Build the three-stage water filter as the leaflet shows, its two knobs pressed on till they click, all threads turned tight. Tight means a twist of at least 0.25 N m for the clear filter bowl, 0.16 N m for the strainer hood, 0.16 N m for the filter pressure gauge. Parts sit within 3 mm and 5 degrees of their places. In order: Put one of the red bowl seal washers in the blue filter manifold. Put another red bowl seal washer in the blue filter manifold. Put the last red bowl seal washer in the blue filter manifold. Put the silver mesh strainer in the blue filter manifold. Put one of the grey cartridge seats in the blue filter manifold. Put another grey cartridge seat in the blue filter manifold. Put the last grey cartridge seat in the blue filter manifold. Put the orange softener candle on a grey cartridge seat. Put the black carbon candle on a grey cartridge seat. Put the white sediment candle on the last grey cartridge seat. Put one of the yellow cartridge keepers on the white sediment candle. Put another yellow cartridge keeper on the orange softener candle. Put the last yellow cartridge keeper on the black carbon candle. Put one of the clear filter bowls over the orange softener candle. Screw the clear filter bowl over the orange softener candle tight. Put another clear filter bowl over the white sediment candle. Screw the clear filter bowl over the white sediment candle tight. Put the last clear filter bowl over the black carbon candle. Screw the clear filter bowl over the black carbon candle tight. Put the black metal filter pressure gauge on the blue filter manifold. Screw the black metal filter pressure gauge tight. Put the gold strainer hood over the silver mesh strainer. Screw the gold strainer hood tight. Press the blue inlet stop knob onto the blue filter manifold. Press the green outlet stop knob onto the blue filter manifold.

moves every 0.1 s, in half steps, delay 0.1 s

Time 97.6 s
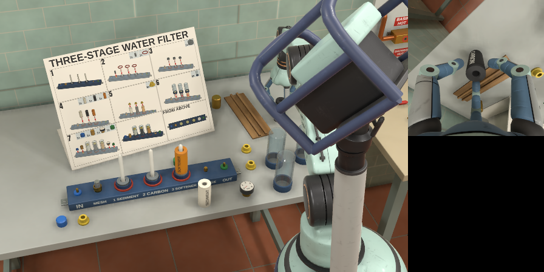C541 R569799638500600500421500438052t500466646i529517646m471517647e568707556

Rt500504500i497498500m504497500
hold
Rt500504500i497498500m504497500
Rt500504500i497498500m504498500
Rt500504500i497498500m504498500
Rt500504500i497498500m504498500
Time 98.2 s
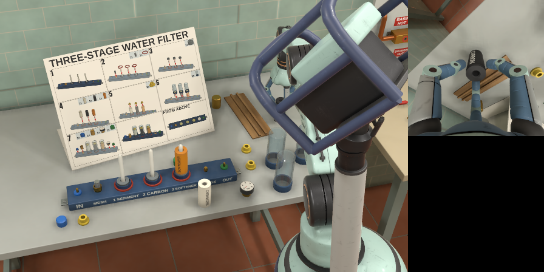C541 R569799638500600500421500438041t500471646i526514646m476514647e568707556

Rt500504500i497498500m504498500
Rt500504500i497498500m504498500
Rt500504500i497498500m504497500
Rt500499500i497499501m500500499
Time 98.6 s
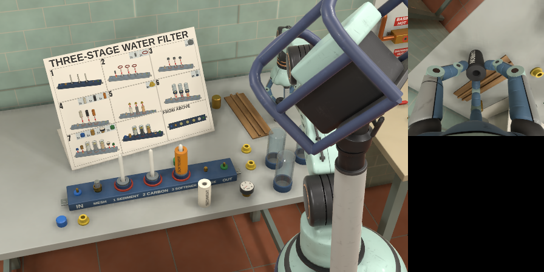C541 R569798638500600500421500438033t500476647i522512646m479512647e568707556

Rt500502499i497499499m504497498
Rt500508497i491495496m510494495
R497498499t500511496i489494495m513492494
R492484494
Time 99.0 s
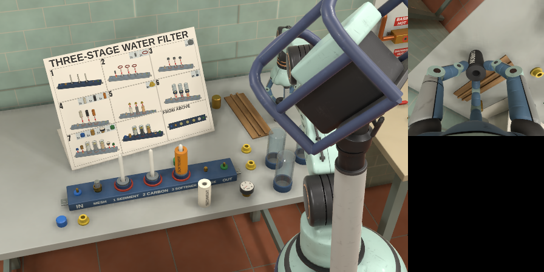C541 R569798638500600500421500438031t500477646i521512646m480512646e568706556

R482468485t500509497
R462456468m512493495
R442448454m513492494
R430448443t500510495i488493494m515491493
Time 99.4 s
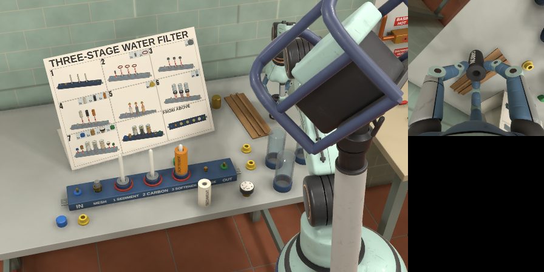C541 R561790632500600501421500438031t500477646i521512646m480512646e563696550

R425452439t500512495i486492493m516490492
R425456439i485492493
R425458439m516490492
R423458439
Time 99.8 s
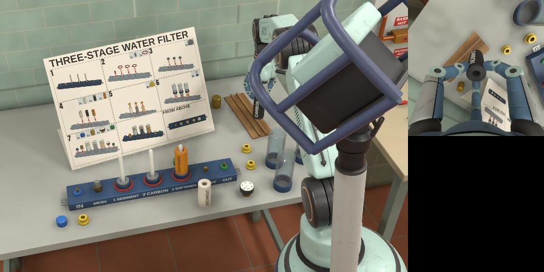C541 R544780619500600501421501438030t500477646i521511646m480512646e555682539

R423460439
R425462439
R425464439
R422464438
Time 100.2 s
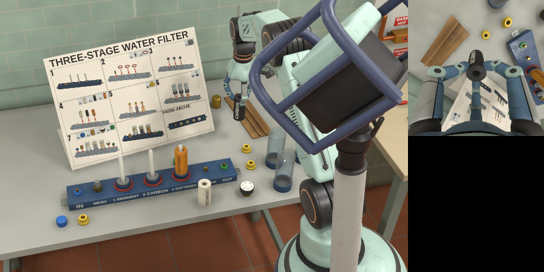C541 R526771606500600501421501438030t500477646i521511646m480512646e548673529

R421464436
R421466436
R422468438
R422472438
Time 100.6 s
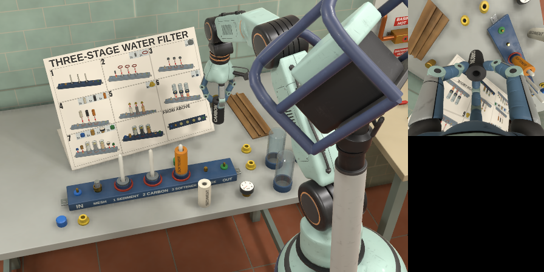C541 R508764592500600501421501438030t500477646i521511646m480512646e542668519

R421472436
R421474436
R421476436
R421478436
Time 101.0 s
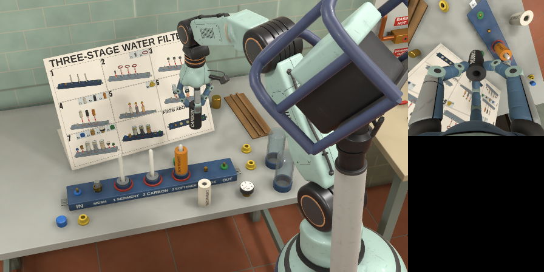C541 R491758579500600501421501438030t500477646i521511646m480512646e537665511

R419480434
R418484433498498501500
R423490433
R428500438
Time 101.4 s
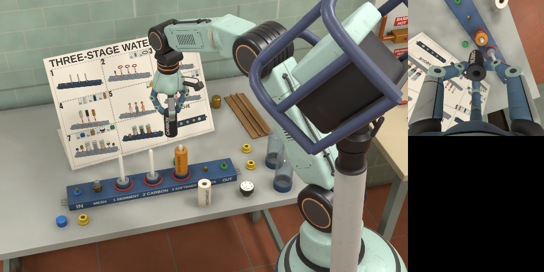C541 R472755564500600500422500438030t500477646i521511646m480512646e531666505

R440508446
R458512462
R475512475
R488508489500500500500
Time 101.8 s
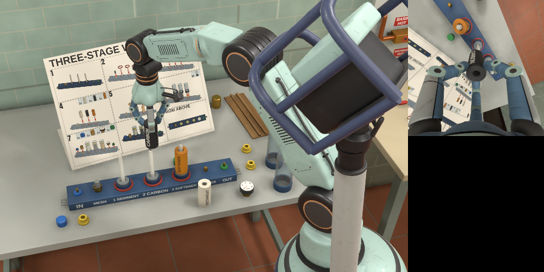C541 R462757555500600500422500438030t500477646i521511646m480512646e526667503

R497502497
hold
hold
R503510501i485493493m516489492
R504520501
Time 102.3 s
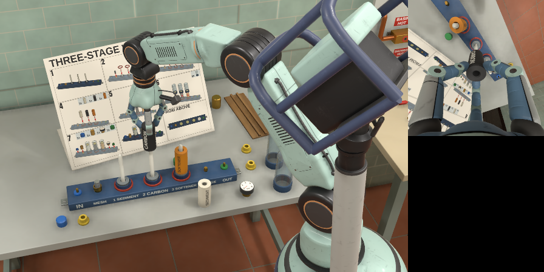C541 R462757555500600500422500438030t500477646i521511646m480512646e526667503

R504524501
R502524499
R500536500
R500550500
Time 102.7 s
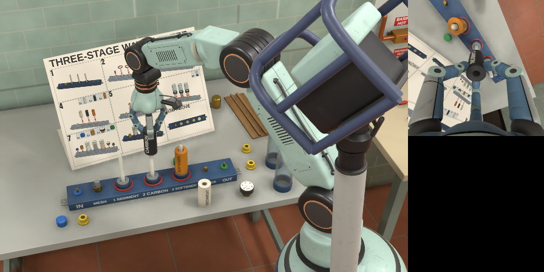C541 R462763555500600500422500438030t500477646i520511646m480511646e525669504

R500566500t500508497i490496496m511492495
R500576500
R500570500t500510496i488495495m513491494
R501556497t500511495i487493494m515491493
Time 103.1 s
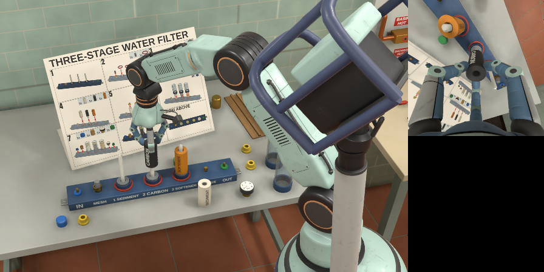C541 R462778555500600500422500438031t500477646i520512646m480511646e521674507

R501540497t500512495i486492493m517490492
R500528500
R500514500
Rt500510496i488494495m514491494
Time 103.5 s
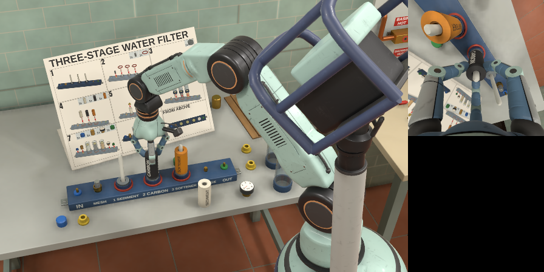C541 R462786555500600500422500438030t500477646i520511645m480511646e519676508

Rt500509497i490495496m512492495
Rt500508497i490496496m511492495
Rt500506498i493497497m509494496
R500500500500502500500t500502499i497499499m503498499
Rt500499500i501500500m499501500
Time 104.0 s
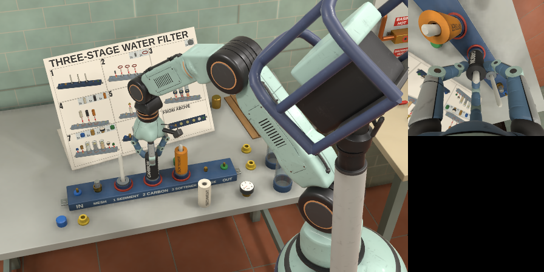C541 R462786555500600500421500438031t500477646i521512646m479512647e519676508

Rt500497500i503501500m497502500
Rt500495500i504502500m496502500
Rt500492500i507504500m493504500
Rt500494500i505503501
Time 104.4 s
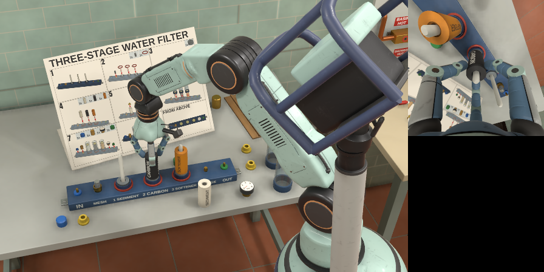C541 R462786555500600500421500438041t500471646i525514646m475514647e519676508

Rm496502500
Rt500497500i502502500m498501500
R500486500t500498500m499501500
R502468499i501501500
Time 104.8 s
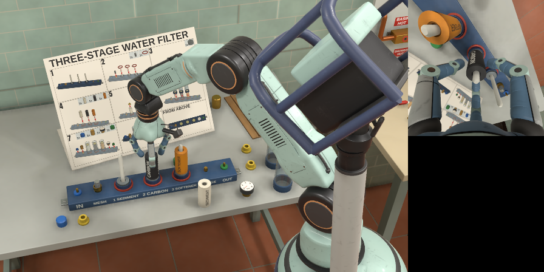C541 R462785555500600500421500438050t500466646i528516646m471516647e519675508

R509448497
R519440494
R528448489
R539468485
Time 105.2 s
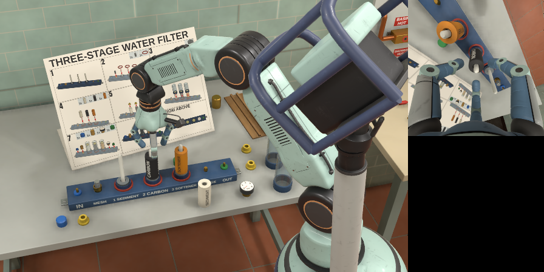C541 R466774553500600500421500438052t500466646i529517647m471517647e525669504

R554490480
R569508473
R580518469
R585524465
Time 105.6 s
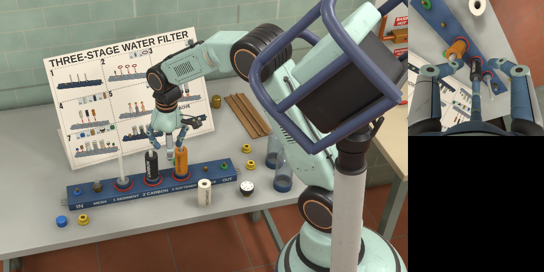C541 R480774547500600500421500438052t500466646i529517647m471517647e533662499

R583534466
R578544468
R565550474
R552550478
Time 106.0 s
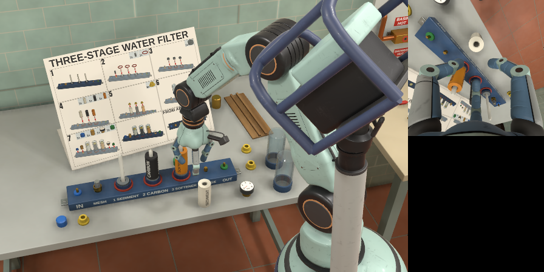C541 R497783540500600500421500438052t500466646i529517647m471517647e539658496

R531540485
R516528492
R508516497
hold
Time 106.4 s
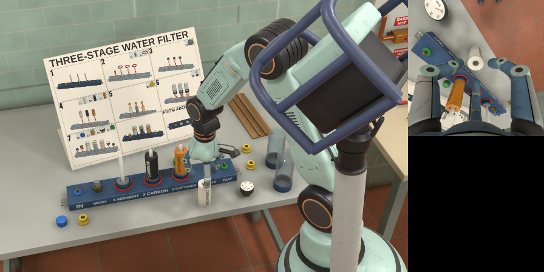C541 R501790538500600500421500438052t500466646i529517647m471517647e538659497

hold
hold
R498510501
R499524503
R497532503
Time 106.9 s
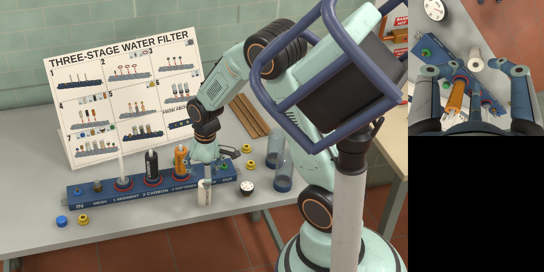C541 R501792538500600500421500438052t500466646i529517647m471517647e536660499

R498532501
R500526500
R502518499
R500508500
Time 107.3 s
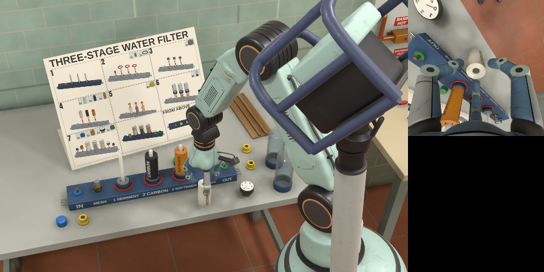C541 R501798538500600500421500438052t500466646i529517647m471517647e533663502

hold
hold
Rt500504500i496498500m505497500
hold
Rt500504500i496497500
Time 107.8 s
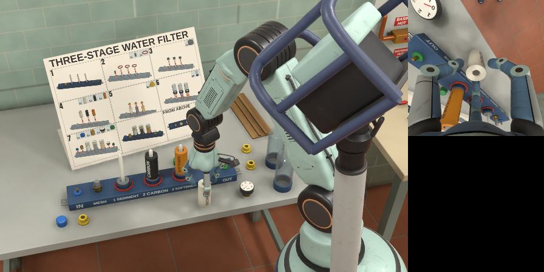C541 R501799538500600500421500438048t500468646i528516647m473516647e533663502

Rt500504500i496497500m505497500
Rt500504500i496497500m505497500
Rt500504500i496498500m505497500
Rt500504500i496498500m505497500
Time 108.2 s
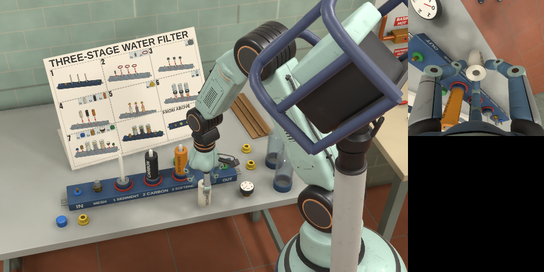C541 R501799538500600500421500438036t500473646i523513647m478513647e533663502

Rt500504500i496498500m505497500
Rt500502499i496498498m504497498
Rt500507497i490495495m510494494
Rt500512495i484491492m516491491
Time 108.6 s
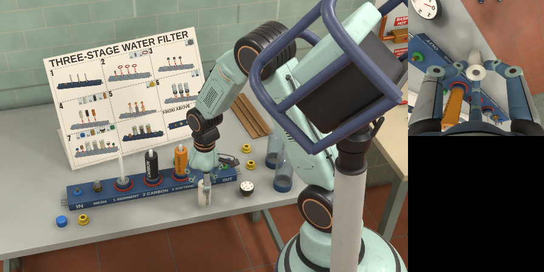C541 R501799538500600500421500438032t500475646i521512646m480511647e533663502

Rt500513495i484491492m517491491
R498498501
R487484500
R470466499
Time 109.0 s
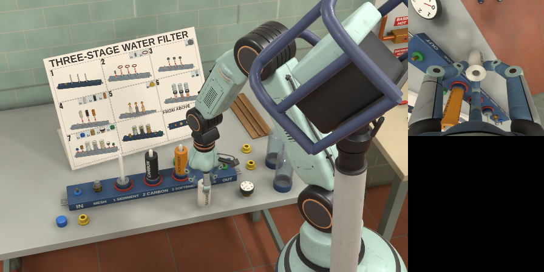C541 R500797538500600500421500438031t500476646i521511646m481511646e533663501

R447450499500498500500
R425438498
R415430499
R414428501
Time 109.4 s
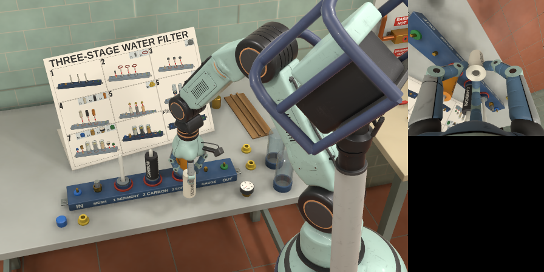C541 R485784538500600500422501438031t500476646i521511646m481511646e533661497

R419424504
R420420508
R420422512
R417428517
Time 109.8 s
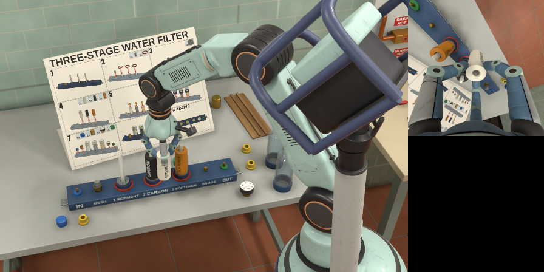C541 R468767540500600500422501438031t500476646i521511646m481511646e530662495

R411442524
R405454530
R407472531
R418486527
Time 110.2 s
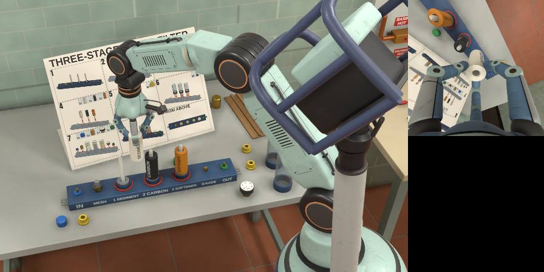C541 R448756546501600500422501438031t500476646i521511646m481511646e519672501

R443502519
R468510513
R487508506
hold
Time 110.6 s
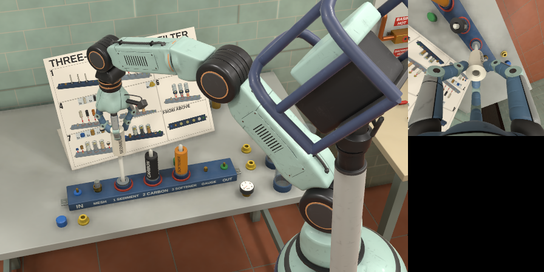C541 R440757549501600500422500438031t500476646i521511646m481511646e513679504

R500502500
hold
hold
hold
R502510499
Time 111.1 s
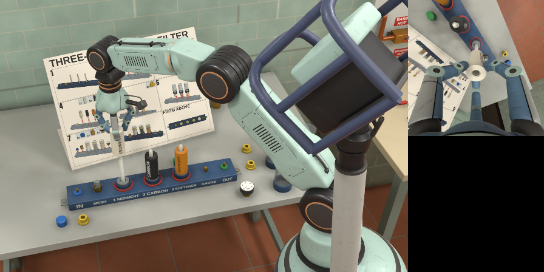C541 R440757549500600500422500438031t500476646i521511646m481511646e513679504

R504520499
R504522501
R503524501t500512495i484493493m516490492
R500538500
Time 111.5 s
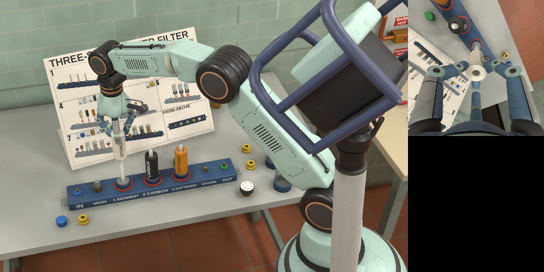C541 R441762549500600500422500438031t500476646i521511646m481511646e512680504

R499550498
R499566498
R499574498
R499570498
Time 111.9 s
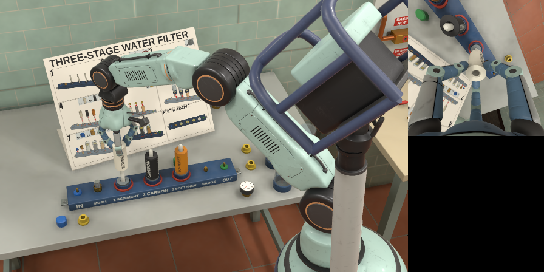C541 R440776549500600500422500438031t500476646i520512646m481511646e510683506

R499558498
R499540498
R500526500
R500514500
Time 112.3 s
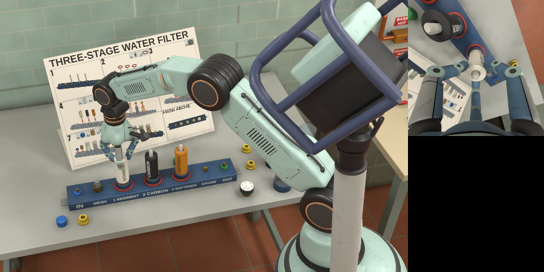C541 R440786549500600500422500438031t500476646i520512646m481511646e507687507

hold
hold
Rt500506498i492496497m509495497
R500500500498502501500t500501500i499500500m501500500
Rt500498500i502501500m498501500
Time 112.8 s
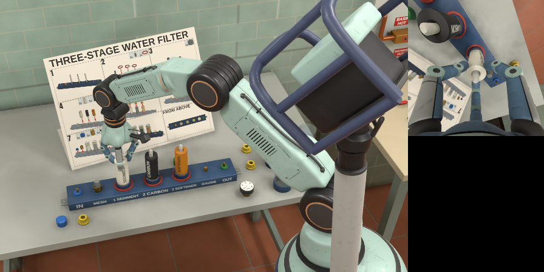C541 R440786549500600500421500438032t500475646i521512646m480511647e507687507

R500502500500500500500t500496500i504502500m497502500
Rt500492500i506503500m492504500
Rt500492500i506503500m492505499
Rt500496500m495503499
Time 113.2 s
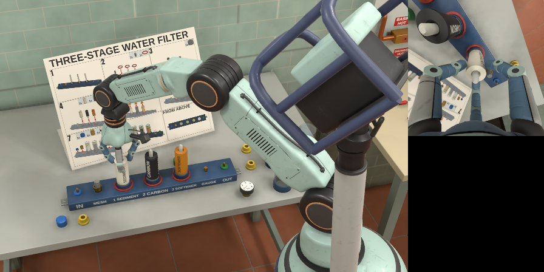C541 R440786549500600500421500438045t500468646i526515646m474515647e507687507

R500496500t500504500i497498500m503499500
R500480500t500504500i496498500m504498500
R497460499t500504500
R494442496500502500500t500501500
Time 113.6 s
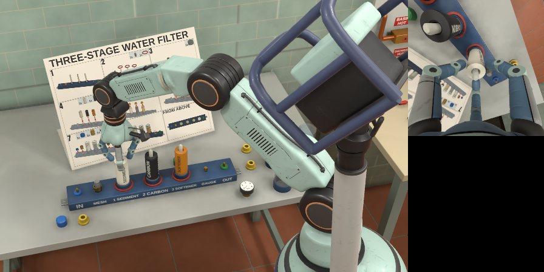C541 R440782549500600500421500438041t500471646i524514646m475514646e508685506

R490432489500504500500t500505499i494496498m507496498
R482446479t500501500i498499500m502499500
R474474467500504500500t500506498i492496497m508496497
R461510454t500500501i502502501m498501501
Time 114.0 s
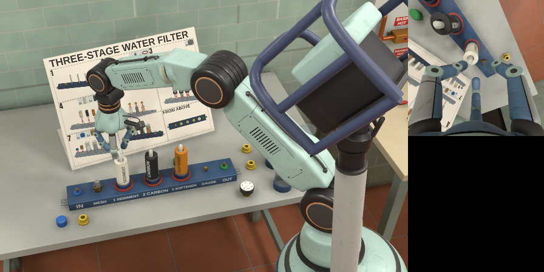C541 R436771544500600500420500440033t500474646i520512645m479512645e509683503

R449538441500504500500t500499501i503502501
R445562436
R445574438500502500500
R450580445500504500500
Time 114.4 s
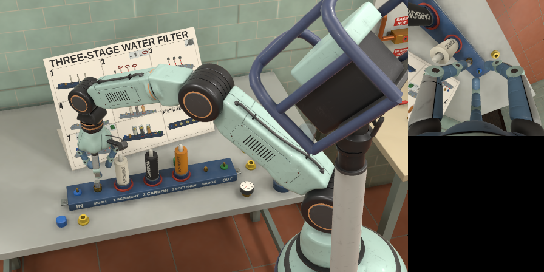C541 R424783531500600500418500442037t500473647i523513646m478513646e500692499

R453586448
R460584456499504503500
R467576465
R478560473500502500500
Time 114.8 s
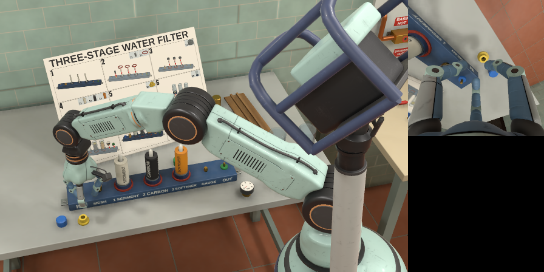C541 R415801521500600499417500445037t500473647i523514646m477513646e492706496

R487540485
R493520492
hold
hold
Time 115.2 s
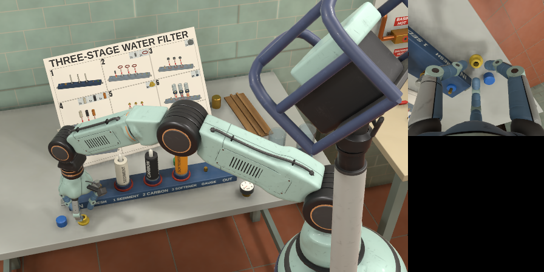C541 R413807519500600500416500445037t500473647i523514646m477513646e490710495

hold
R500510500
R500520500
R500526500
R500526500
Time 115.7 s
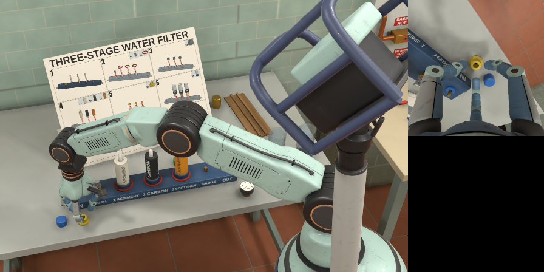C541 R413810519500600500416500445037t500473647i523514646m477513646e489712495

R500522500
R500516500
hold
hold
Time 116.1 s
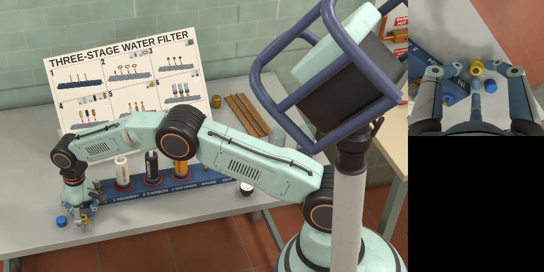C541 R413814519500600500416500445037t500473647i523514646m477513646e488714495

hold
Rt500505500i496498500m504498500
R500500500500502500500
Rt500505500i496497500m504498500
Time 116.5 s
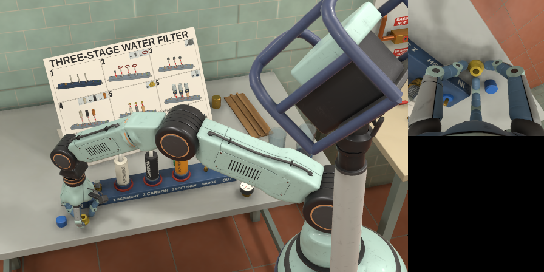C541 R413814519500600500416500446031t500477647i521512646m480512646e488714495

Rt500505500i496497500m504498500
Rt500505500i496497500m504498500
Rt500505500i496498500m504498500
Rt500505500i496498500m504497500
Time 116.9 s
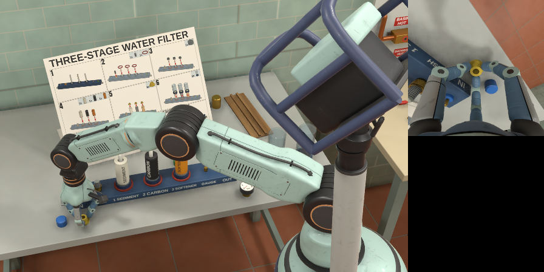C541 R413814519500600500416500446021t500482647i516510647m484510647e488714495

R500500500500498500500t500505500i496498500m504497500
Rt500503498i497498498m503498498
Rt500507496i491494495m509494495
Rt500511494i485491491m515491491
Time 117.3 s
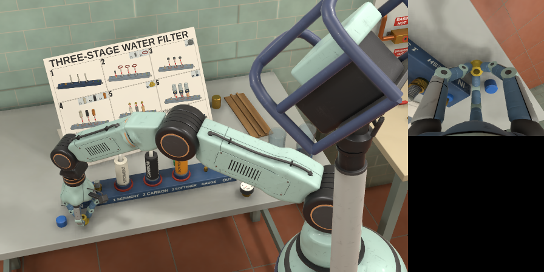C541 R413814519500600500416500445018t500484646i515509646m485509646e488714495

Rt500512494i484490491m516491491
R500496500t500512494
R506482504
R510462511
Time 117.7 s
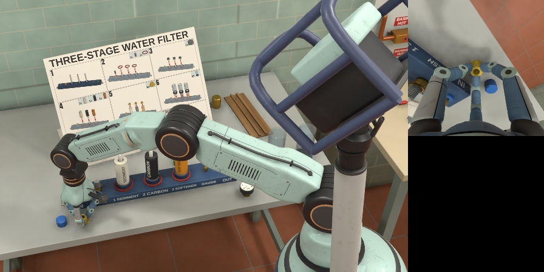C541 R414812520500600500416500445016t500485646i515508646m486508646e489713496

R520438523i484491491
R527418531
R534408537
R535406541500500500500
